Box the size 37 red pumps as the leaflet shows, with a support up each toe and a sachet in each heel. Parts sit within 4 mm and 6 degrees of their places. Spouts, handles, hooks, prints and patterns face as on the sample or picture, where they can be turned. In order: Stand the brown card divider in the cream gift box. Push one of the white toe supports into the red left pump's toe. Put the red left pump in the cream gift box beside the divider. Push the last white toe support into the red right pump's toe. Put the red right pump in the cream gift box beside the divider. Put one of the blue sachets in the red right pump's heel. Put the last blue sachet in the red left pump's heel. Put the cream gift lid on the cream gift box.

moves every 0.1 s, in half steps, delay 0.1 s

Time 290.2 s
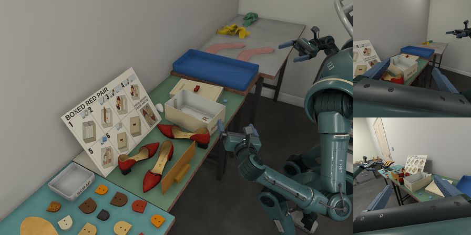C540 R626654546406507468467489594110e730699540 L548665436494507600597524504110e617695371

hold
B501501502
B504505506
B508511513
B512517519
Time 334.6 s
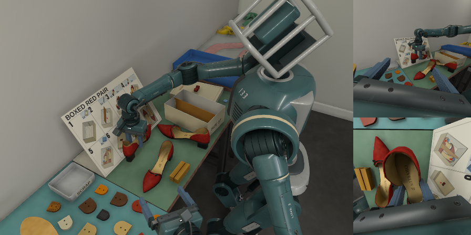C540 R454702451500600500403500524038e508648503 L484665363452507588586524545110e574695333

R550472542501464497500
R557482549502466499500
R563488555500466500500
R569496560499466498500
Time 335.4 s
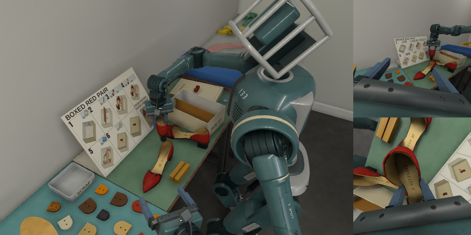C540 R480698473500600501403500474038e519649533 L484665363452507588586524545110e574696333

R573502563499466498500
R572502561500464500500
R572502561500464500500
R572502561501466497500
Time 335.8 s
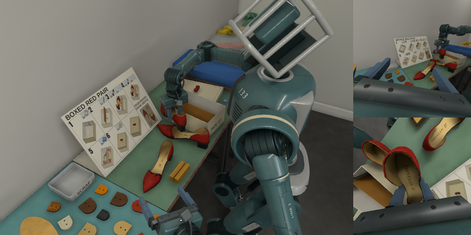C540 R495698486500600500414500450038e531649548 L484665363452507588586524545110e574695333

R570502562501466497500
R570502562502466499500
R569500560500466500500
R557500549500472500500
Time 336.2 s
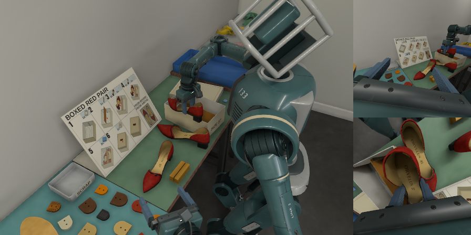C540 R511698499500600501429500429038e548648560 L484665363452507588586524545110e574695333

R541500535500480500500
R522500519502490499500
hold
hold
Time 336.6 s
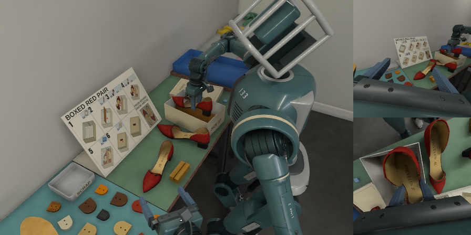C540 R518698505500600501439501421038e561647566 L484665363452507588586524545110e574695333

hold
R496498505
R494496509501500502500
R494496506
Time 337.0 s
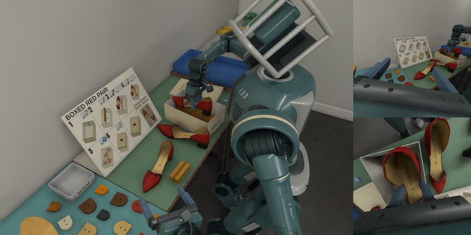C540 R518698506500600501439501421038e561646566 L484665363452507588586524545110e574695333

hold
hold
hold
R500506500
R500518500
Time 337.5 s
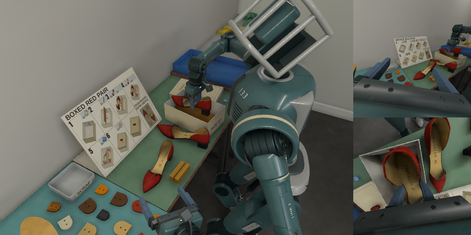C540 R517698506499600501439501421038e561646566 L484665363452507588586524545110e574695333

R500536500
R500550500
R501560502
R500564500
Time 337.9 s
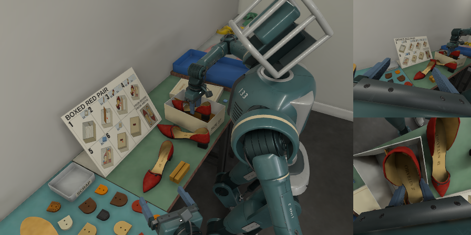C540 R517707506500600501439501421038e562649566 L484665363452507588586524545110e574695333

R500564500
R500560500
R500548500e498512497
R500536500
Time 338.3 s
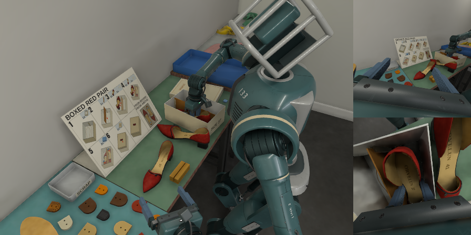C540 R517721506500600501439501421038e562655565 L484665363452507588586524545110e574695333

R498522501
R500512500
R500504500
R500502500500500500510
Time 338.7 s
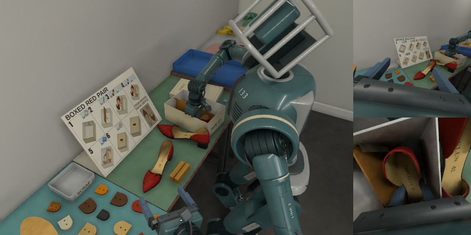C540 R517725506500600501439500421038e562656565 L484665363452507588586524545110e574695333

R500500500500500500508
hold
hold
hold
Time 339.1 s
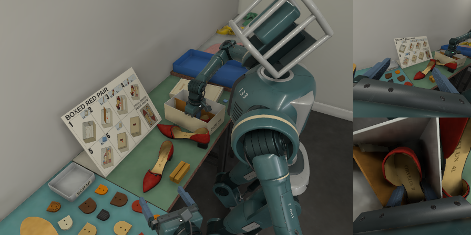C540 R517725506499600501439500421045e562656565 L484665363452507588586524545110e574695333

hold
R502468499
R502436499
R499418498
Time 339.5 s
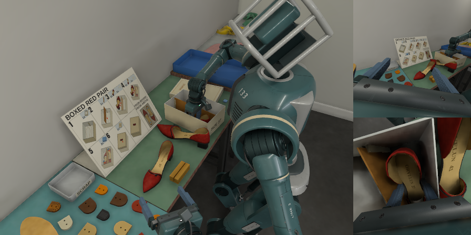C540 R517721506499600501439500421046e562655565 L484665363452507588586524545110e574695333

R498414501500502500500
R493414507498510501500
R485424517498520501505
R462452545500534500500
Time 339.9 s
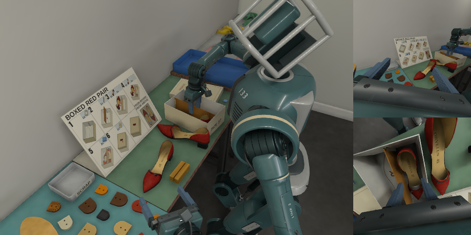C540 R516703507499600500435499424046e562649566 L484665363452507588586524545110e574695333

R441480571499546498500
R430496584499552498500
R429498586498552501500
R430500584501550502500e492494498
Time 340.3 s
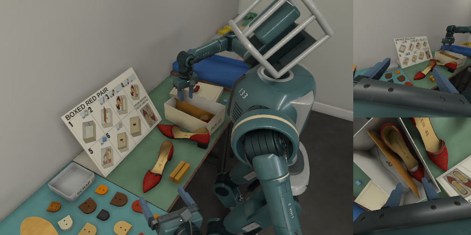C540 R504698522500600500413500450051e564646567 L484665363452507588586524545110e574695333

R430500584501550502500e486494497
R429502586501550502500e477496493
R428502584501550502500
R428502584501550502500
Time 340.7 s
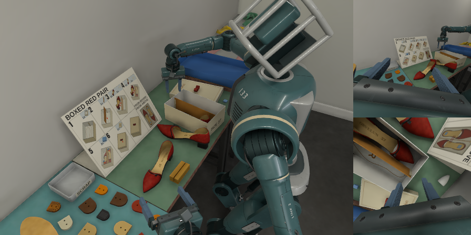C540 R487699543499600500401499490051e559645566 L484665363452507588586524545110e574695333

R429502583501552502500
R430508584501554502500
R432520579501556502500
R444548561501558502500
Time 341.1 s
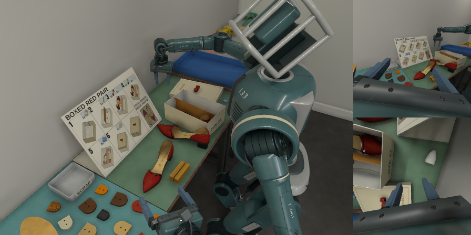C540 R475700558499600500403499525051e552646563 L484665363452507588586524545110e574695333

R457574537501554502500
R459588502501540502500
R452584473503524501500
R452564462503510501500
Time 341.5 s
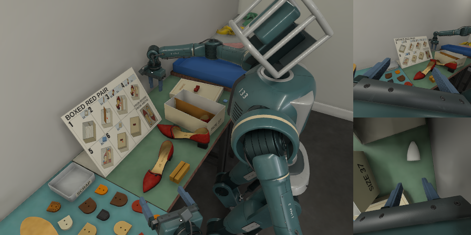C540 R465715564499600500417499556051e541651556 L484665363452507588586524545110e574695333

R461542468
R479520482
R493508493
hold
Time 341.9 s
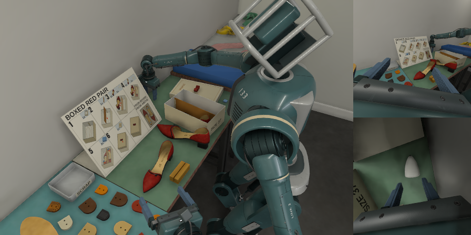C540 R458722558499600501419498558051e532655547 L484665363452507588586524545110e574695333

R500500500
R497502499
R491516494
R484532486
R483540485
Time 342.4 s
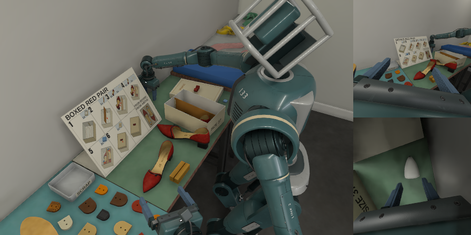C540 R457724558499600501419498558051e531656546 L484665363452507588586524545110e574695333

R487536487
R494524494
R499512498
hold
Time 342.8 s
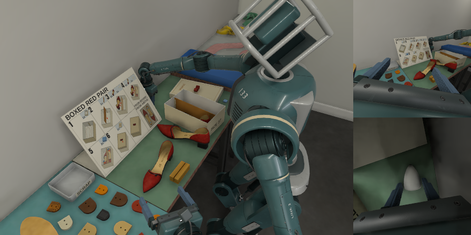C540 R454731555499600501419498558051e527659541 L484665363452507588586524545110e574695333

R500502500500500500497
hold
hold
R498502501500500500497
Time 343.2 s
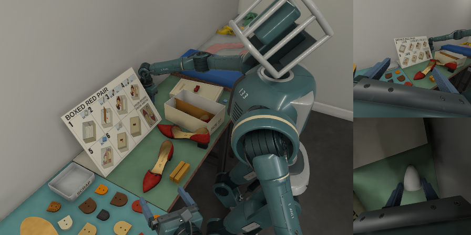C540 R455731555499600501419499558048e527659540 L484665363452507588586524545110e574695333

hold
R498500501500500500497
hold
R500500500501500502497
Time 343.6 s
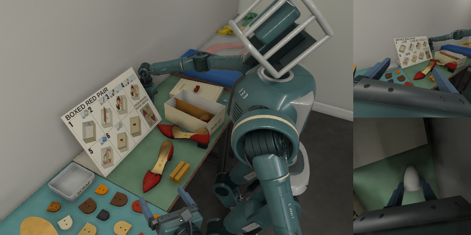C540 R454731555499600501418499558043e526659540 L484665363452507588586524545110e574695333

hold
hold
hold
hold
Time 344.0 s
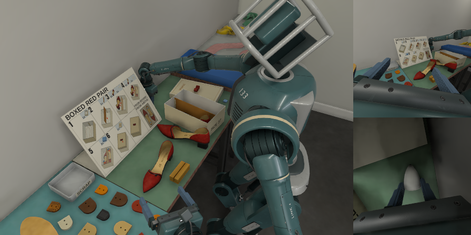C540 R454730555498600501418498558041e527659541 L484665363452507588586524545110e574695333

R500500500
R501494502
R503480505
R505472508
R504478507
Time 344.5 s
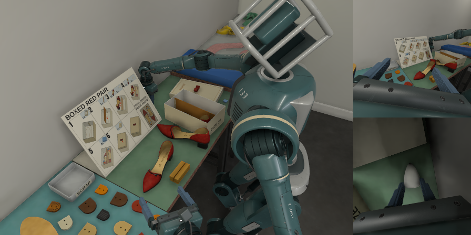C540 R455728556499600501418498558040e528658542 L484665363452507588586524545110e574695333

hold
hold
R497506495499500498510
R492512491498498497500
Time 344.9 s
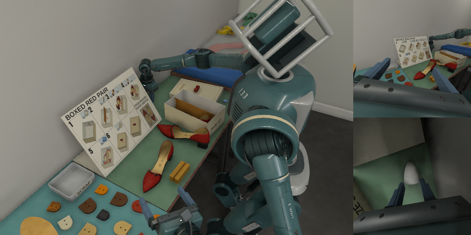C540 R455726556499600501418498558040e529657544 L484665363452507588586524545110e574695333

R495522492
R499526498
R501524502
R500518500
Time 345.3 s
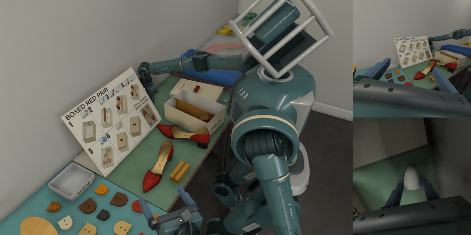C540 R454731555500600500418500557050e526658540 L484665363452507588586524545110e574695333

hold
hold
hold
R499510498502500499497
